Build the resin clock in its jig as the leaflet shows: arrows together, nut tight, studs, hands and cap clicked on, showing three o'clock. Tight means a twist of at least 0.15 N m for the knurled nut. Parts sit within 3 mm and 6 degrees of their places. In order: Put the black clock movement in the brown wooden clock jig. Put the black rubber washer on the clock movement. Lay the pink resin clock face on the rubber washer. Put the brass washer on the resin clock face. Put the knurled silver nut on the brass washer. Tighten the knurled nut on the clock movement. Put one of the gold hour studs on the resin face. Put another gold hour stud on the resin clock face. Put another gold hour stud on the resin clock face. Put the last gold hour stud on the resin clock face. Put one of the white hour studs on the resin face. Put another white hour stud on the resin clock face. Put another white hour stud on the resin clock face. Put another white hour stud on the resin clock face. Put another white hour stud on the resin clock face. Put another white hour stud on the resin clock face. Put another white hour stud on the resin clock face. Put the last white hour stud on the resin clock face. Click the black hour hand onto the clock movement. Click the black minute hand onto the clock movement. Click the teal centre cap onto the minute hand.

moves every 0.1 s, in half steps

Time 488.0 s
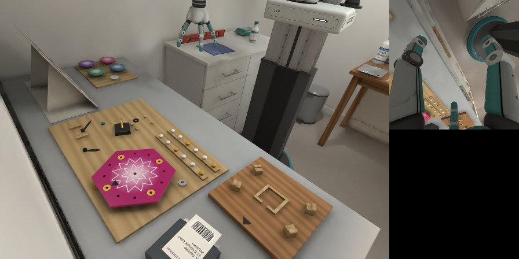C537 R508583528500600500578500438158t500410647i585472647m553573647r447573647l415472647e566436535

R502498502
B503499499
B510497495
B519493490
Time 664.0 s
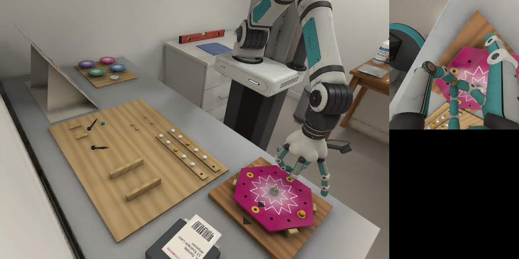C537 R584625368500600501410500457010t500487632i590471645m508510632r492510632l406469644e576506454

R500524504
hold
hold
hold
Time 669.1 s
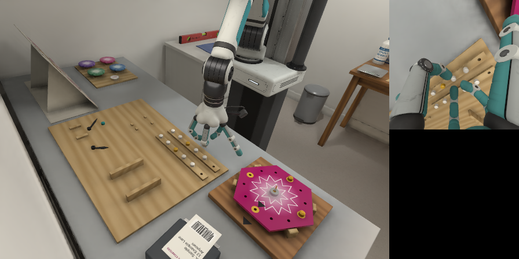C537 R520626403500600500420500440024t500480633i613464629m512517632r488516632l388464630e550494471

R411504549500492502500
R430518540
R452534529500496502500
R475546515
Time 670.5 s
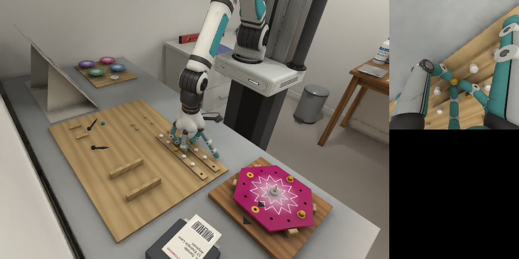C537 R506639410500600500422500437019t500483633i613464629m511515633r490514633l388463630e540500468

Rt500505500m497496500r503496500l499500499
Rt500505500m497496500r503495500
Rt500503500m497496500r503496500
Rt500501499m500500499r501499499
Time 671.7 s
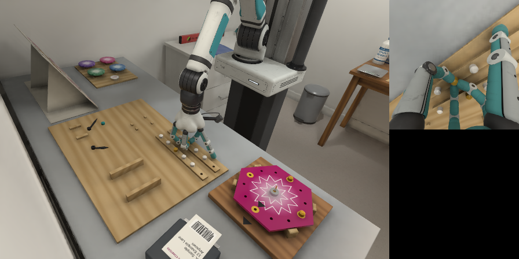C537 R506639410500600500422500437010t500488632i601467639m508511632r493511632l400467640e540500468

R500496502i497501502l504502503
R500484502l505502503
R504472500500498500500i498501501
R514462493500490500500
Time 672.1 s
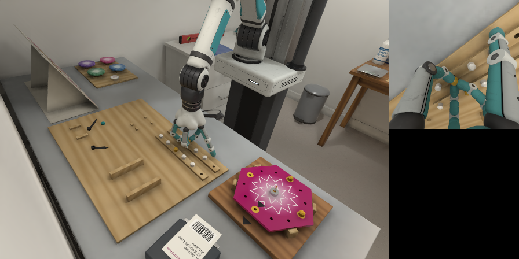C537 R506636410500600500423500436010t500488632i597468641m508511632r493511632l405469643e541498470

R525462483500480500500i497501501l502501501
R540470468500468500500i497501502l503501501
R554482457500458500500i496501502
R561490452500452500500i496501502l503501501
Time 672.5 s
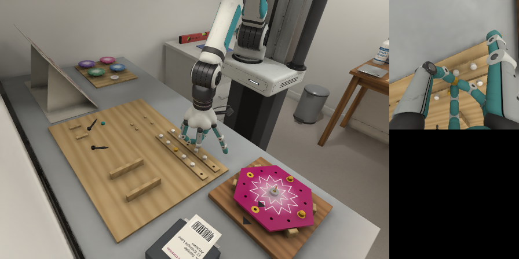C537 R516630402500600500442500418010t500488632i593470643m508511632r493511632l408470644e546497469

R563492452500450500500i498501501l503501501
R563490452500450500500i498501501
R563490450500450500500
R563490450498450498500
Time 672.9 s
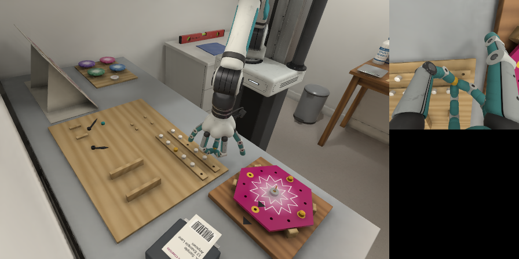C537 R529629391499600500476500403010t500488632i591470645m508511632r493511632l411471645e552498465

R563492452500450498500
R561490452500450500500
R561490450498450500500
R563490450498450498500
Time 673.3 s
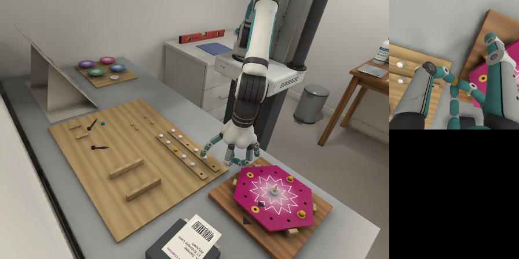C537 R542627380500600500514500401010t500488632i591471645m508511632r493511632l411471645e557501460

R561490452500452498500
R554492459500458500500
R542494468498466500500
R527504480498478500500
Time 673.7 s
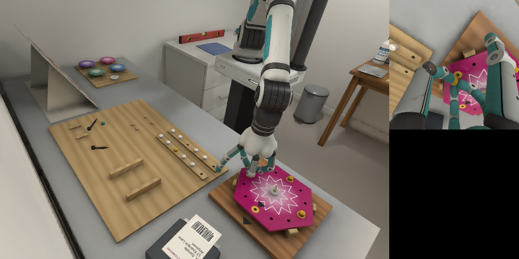C537 R553626371500600500541500409010t500488632i591471645m508511632r493511632l411471645e562505455

R512512491500490500500
R504510500
R502502502498500498500
hold
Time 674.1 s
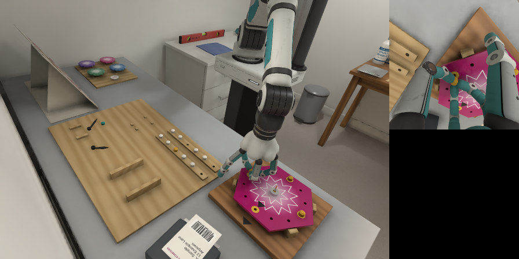C537 R554628370500600500544500410010t500488632i591471645m508511632r493511632l411471645e563506454

hold
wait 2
R500504504
R500510506
R500512506
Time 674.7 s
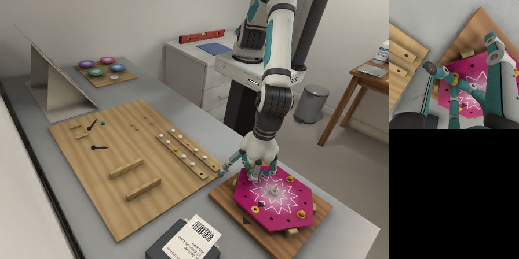C537 R554630371500600500544499410010t500488632i591471645m508511632r493511632l411471645e562507453

R500510504
hold
R500500502
hold
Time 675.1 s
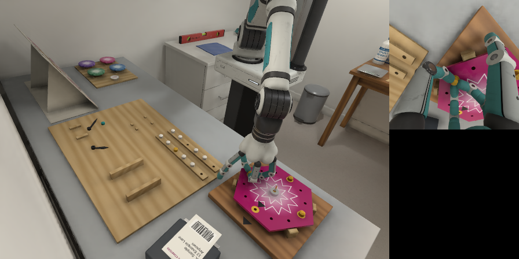C537 R554631371500600500544499410010t500488632i591471645m508511632r493511632l411471645e562507453

hold
R500504502t500513489i499500500m492490491r507488490
R500508502t500514488m491490490r507487489
R500514502i499500500
R500518502m491489490
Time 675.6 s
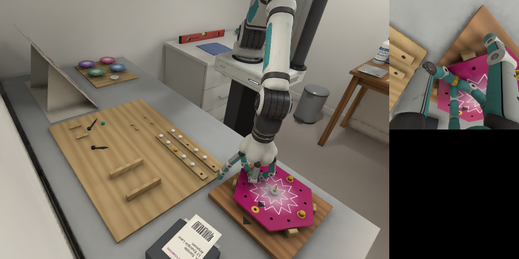C537 R554632371500600499544499410010t500488632i589471645m508511631r493511632l411471645e562508452

R500518502
Rt500515488r508488489
R500508504
R498502504
R498496504
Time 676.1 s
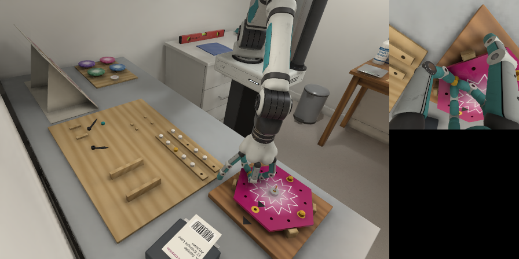C537 R554632371500600499544499410010t500488632i589471645m508511631r493511632l411471645e562508452

R500492504
R500492504
hold
R500494502
hold
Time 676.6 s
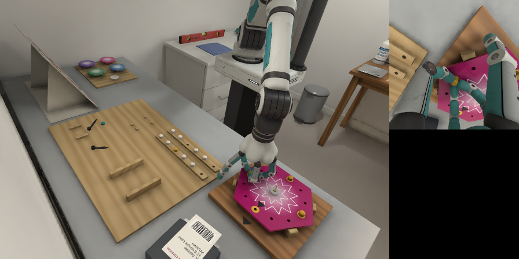C537 R554631371500600500544500410010t500488632i589471645m508511632r493511632l411471645e562507453

Rt500511491m493491492r507490492
R500500502t500504497m498497497r502496497
R500502502t500499500m500501500r500501500
hold
Rt500499500m500501500r499501500
Rm501501500
Rt500497500i502500499m502503500r498502500l498499499
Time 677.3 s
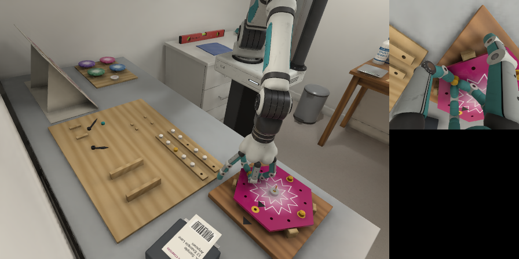C537 R554632371500600499544499410013t500486633i589471645m509512632r492512633l411471645e562507453

Rt500493500i509497495m504505500r496505500l491497495
R500494504i513496492m503504500r497504500l487496493
R500482504t500497500i513496492m501502500r498502500l483494489
R496474504500496500500i511496492l486495490
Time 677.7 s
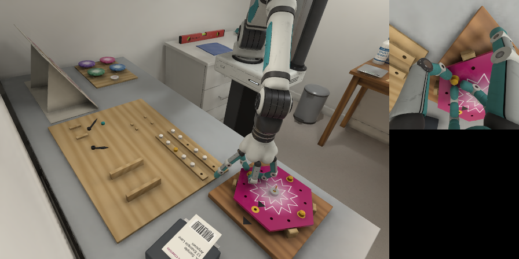C537 R554630371500600500544499410024t500480633i601467638m512516632r489516633l398467638e562507453

R486474509500488500500i509497494
R475478515500478500500i507498495l494498495
R457488525500462500500i505498495
R444498531500450502500
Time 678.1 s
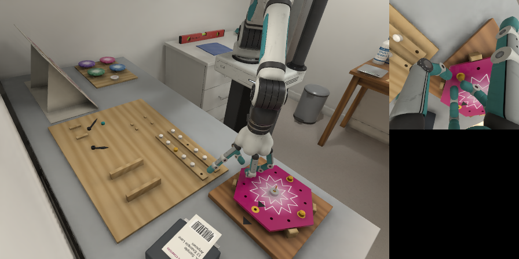C537 R549626374500600499558499419024t500480633i610464632m512517632r488516633l388464630e560504456

R436504536500444502500i503499497
R434504536500440500500i502499498l499500499
R432504538500440500500
R432504538500440500500i504499496
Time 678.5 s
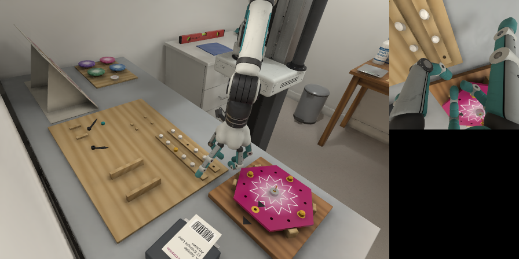C537 R535628381500600500587499451024t500480633i609464632m512517632r488516633l388464629e554502459

R432504538500440502500i504499496
R432504538500438502500
R432504538500438500500
R432504536500440500500
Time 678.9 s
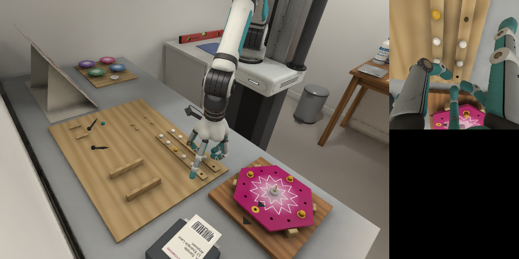C537 R520629389500600500600499494024t500480633i610464632m512517632r488516633l387464629e548501462

R432504538500440502500
R434504538500438502500
R434502538500438500500
R434504536500442500500
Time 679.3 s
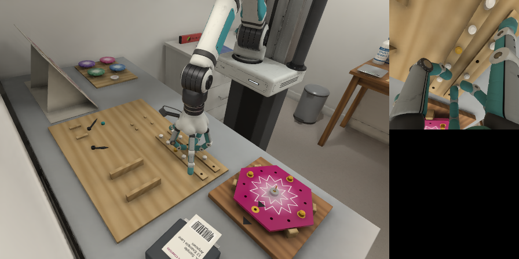C537 R506630396500600500592500538024t500480633i610464632m512517632r488516633l387464629e541501465

R442508531500450502500
R455514525500460502500
R475526515500474500500
R488534509500488500500
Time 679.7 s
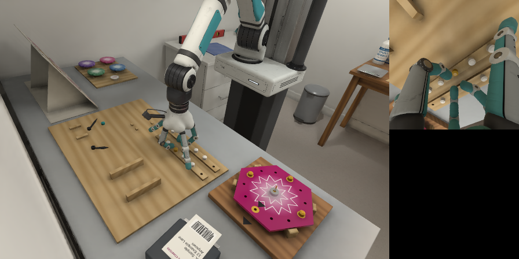C537 R496634401500600500577500564024t500480633i610464632m512517632r488516633l387464629e536503466

R496530504
R500522504
hold
R500502502
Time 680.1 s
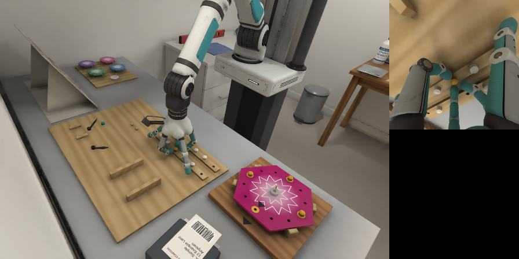C537 R496639401500600500576500565024t500480633i610464632m512517632r488516633l387464629e535506464

R500498502
hold
Rt500502500i503499497m500499501r501499500
Rt500505500m498496501r503496500
Rm497496500
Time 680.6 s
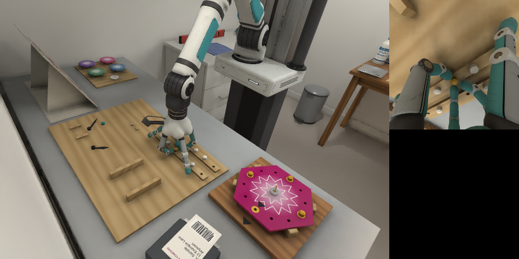C537 R495639401500600500576500565021t500482633i610464632m512516633r489515633l387464629e535506464

Rt500505500m497496500r503496500
Rt500505500m497496500r503496500
Rt500505500m497496500r503496500
Rt500501499m499499499r500499499
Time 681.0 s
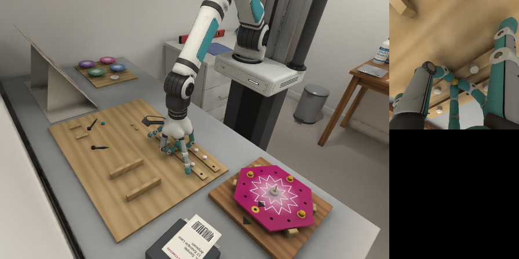C537 R495639401500600500576500565012t500487633i610464632m509512634r492511634l387464629e535506464

Rt500505495i501500499m497496495r503496495l502501502
Rt500510491i499501501m494492492r506492492l506502505
Rt500513489i496502504m493490490r508490490
Rt500512491i494502504m493491492l506502505
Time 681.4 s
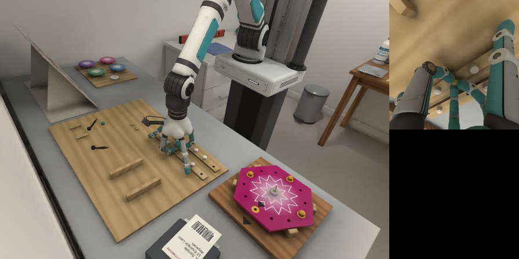C537 R495639401500600500576500565010t500488632i607465634m508511632r492511632l392465633e535506464

Ri495501504r507490492l506502505
Ri495501504l506502505
Ri494502504l506502504
Ri497501502r507490491l506502504
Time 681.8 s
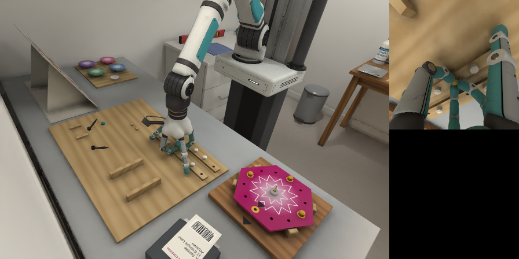C537 R495639401500600500576500565010t500488632i601467639m508511632r493511632l398467638e535506464

R500496502i498501501l507502504
R500484502i497501502l507502504
R502472500l507502504
R513462489i496501502l506502503
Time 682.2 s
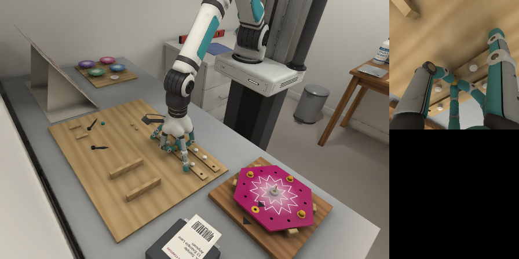C537 R496636401500600500576500565010t500488632i597469642m508511632r493511632l406470643e536504465

R528458472
R549468449
R566480430i498501501l502500501
R576488424i497501501
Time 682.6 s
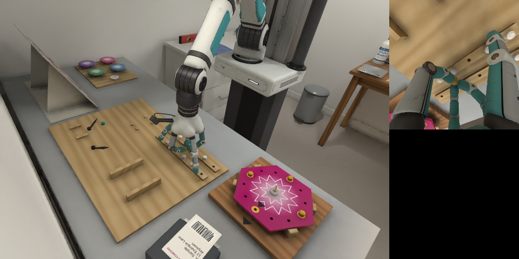C537 R505630391500600500576500565010t500488632i594469643m508511632r493511632l410471645e541504462

R576488422
R576486422i497501501
R577486419
R577486419
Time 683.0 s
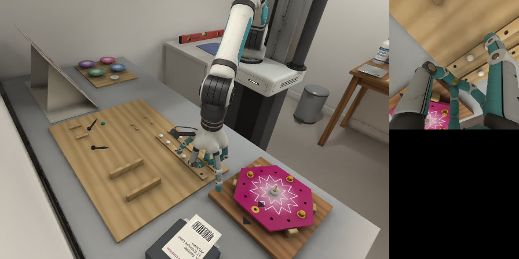C537 R521628373500600501576500565010t500488632i590471644m508511632r493511632l411471645e548509454

R578488421
R576486422
R575486420
R576486422
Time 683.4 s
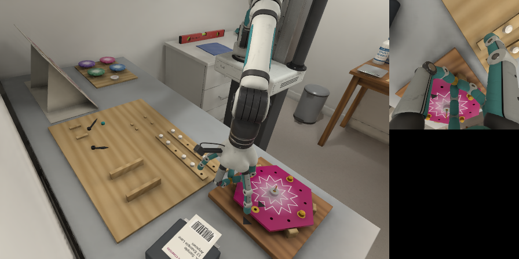C537 R538625355500600501576500565010t500488632i590471645m508511632r493511632l411471645e555518446

R574488426
R561496438
R545506455
R525516475
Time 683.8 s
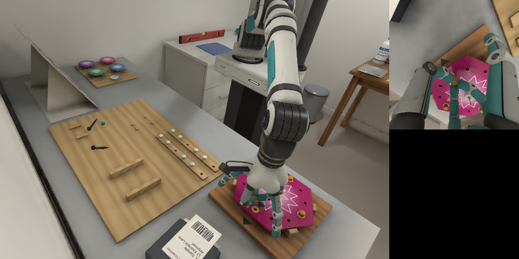C537 R551625342500600501576500565010t500488632i590471645m508511632r493511632l411471645e561530438

R510520491
R502514500
hold
R500498504
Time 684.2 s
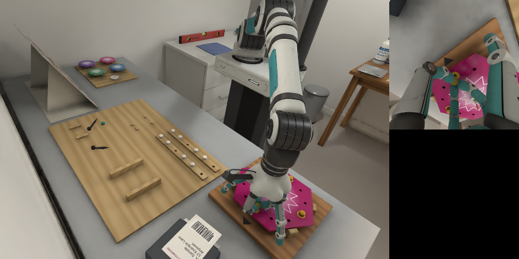C537 R552628340500600500576500565010t500488632i590471645m508511632r493511632l411471645e561533437

hold
hold
R500502504
R498508506
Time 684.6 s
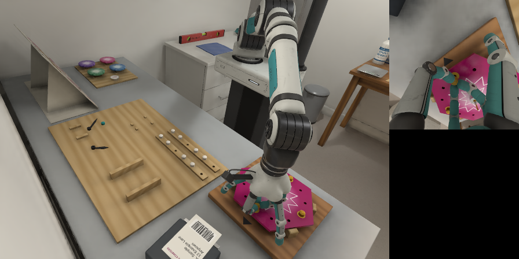C537 R552629340500600500576500565010t500488632i590471645m508511632r493511632l411471645e561533437

R498510504
R500508502
hold
R500500504
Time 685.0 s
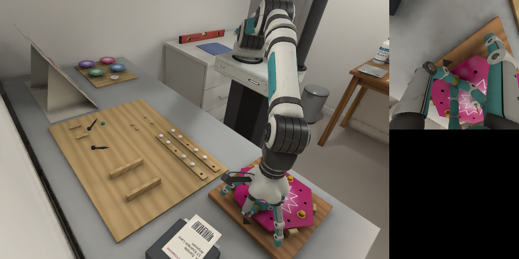C537 R552631340500600500576500565010t500488632i590471645m508511632r493511632l411471645e561534436

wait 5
R500496504
hold
hold
hold
R500502504t500513488m491490490r508488489
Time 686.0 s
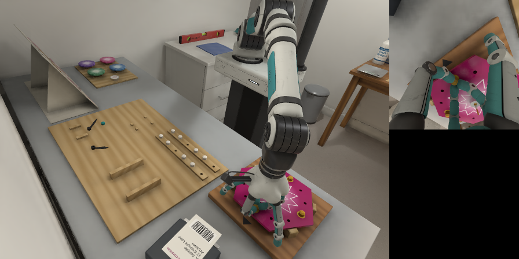C537 R552631340500600500576500565010t500488632i590471645m508511632r493511632l411471645e561533436

R502508506t500514488
R502512506
R504516508
R504516508
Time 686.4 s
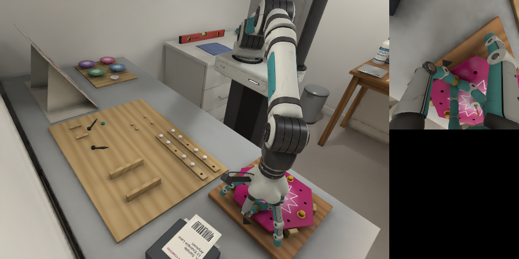C537 R552631340500600499576500565010t500488632i590471645m508511632r492511632l411471645e561533436

hold
R502508506
R500500504
R500494504
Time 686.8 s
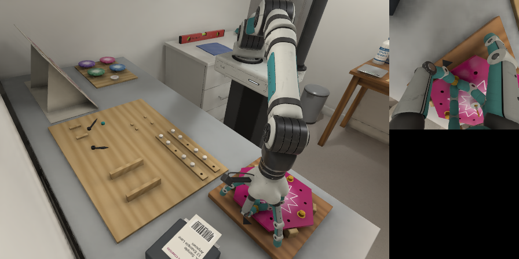C537 R552632340500600500576500565010t500488632i590471645m508511632r492511632l411471645e561534436

R500490504
R500490504
hold
hold
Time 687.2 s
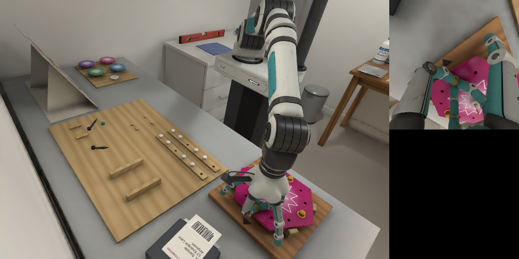C537 R552631340500600500576500565010t500488632i590471645m508511632r492511632l411471645e561533436

hold
R500498504t500507494m495494495r504493494
R500502504t500499500m500499500r500499500
Rm500501500r500501500
Rm501501500r500501500
Rt500500499r500501500
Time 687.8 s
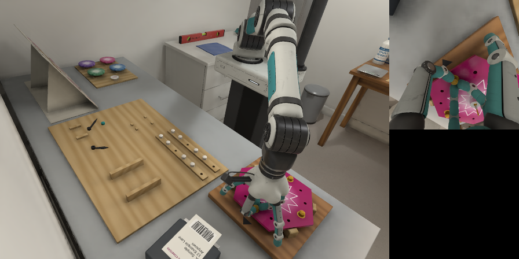C537 R552631341500600500576500565013t500486632i590471645m509512633r491512633l411471645e561533436

Rt500499499m501501499r499501499
R500496502t500495499i501500499m503504499r497504499l498500499
R500492502t500493500i511496494m503504500r496505500l488496493
R500482504t500495501i516495490m502503501r497504501l484495491
R498470506t500498501r499502501l484495490
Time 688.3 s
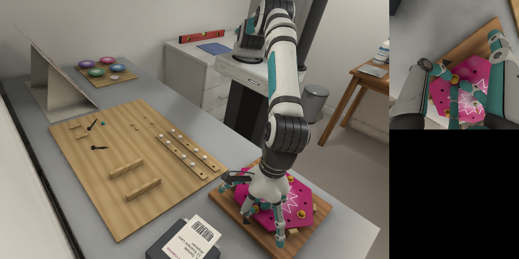C537 R552630341500600500576500565024t500480632i599468640m512516632r488516632l402468640e561533437

R491462517500506500500i511497492l488496491
R482466533500512500500i507498495l492497493
R467482558500520500500i505498496l494498495
R455500581500526500500i504498496
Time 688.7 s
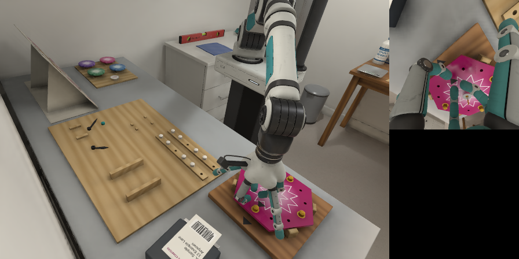C537 R548624347500600500581500558024t500480633i609465632m512516633r488517633l389464631e560523442

R445510593500530500500i503499497
R444512597500532500500
R442512600500534500500
R442512600500534500500
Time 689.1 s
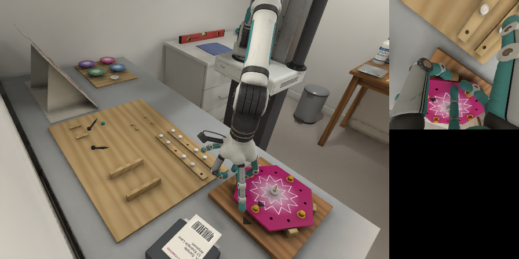C537 R536627367500600499593500537024t500480633i612464629m512516633r488517633l387463629e555509452

R444512597502534500500
R445512595502534500500
R449514589502530502500
R456518579500526502500
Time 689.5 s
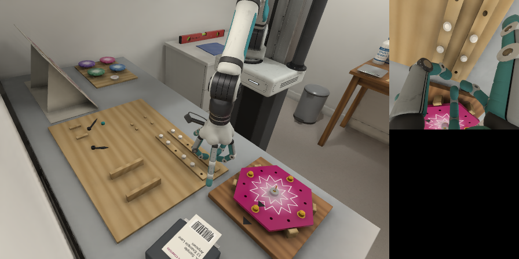C537 R524630387500600500599500514024t500480633i612464629m512516633r488517633l388463629e550502461

R473528550500516500500
R487538525500508500500
R496536508
R498524504
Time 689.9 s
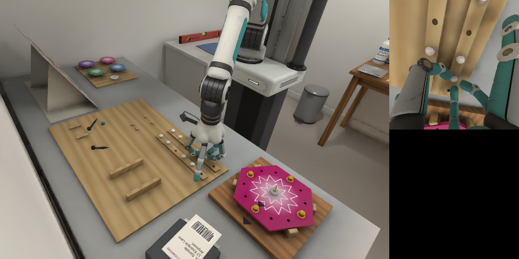C537 R521638394500600500600500505024t500480633i612464629m512516633r488517633l388463629e547503461

R500510502
hold
hold
hold
Rt500503500m498497500r502497500
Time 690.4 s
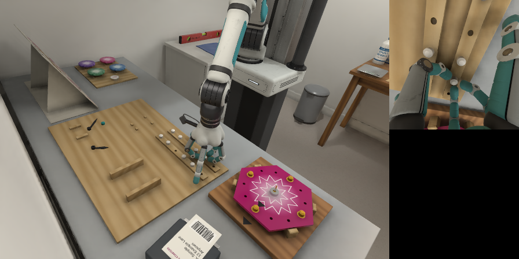C537 R521639394500600500600500506024t500480633i612464629m512516633r488517633l388463629e547503460

Rt500505500m497496500r503496500
Rt500505500m497496500r503495500
Rt500505500m497496500r503495500
Rt500505500m497496500r503495500
